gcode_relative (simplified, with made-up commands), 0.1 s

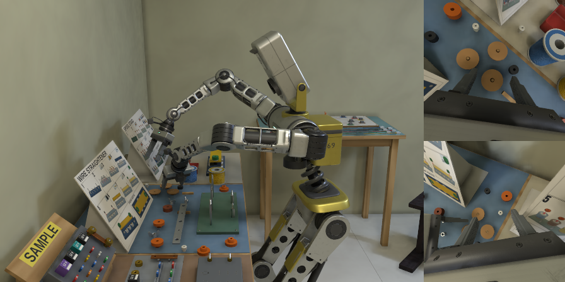R 595 -285 146, 49 30 -82, 52 -85 0, 71. L 516 -184 45, 20 -54 -82, -93 -36 0, 73. Base. Camera 555 1540 733, -12 -95 -28, -99 13 -2

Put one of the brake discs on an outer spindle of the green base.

T2 G91 G1 X0.4 Y0.5 Z-6.6
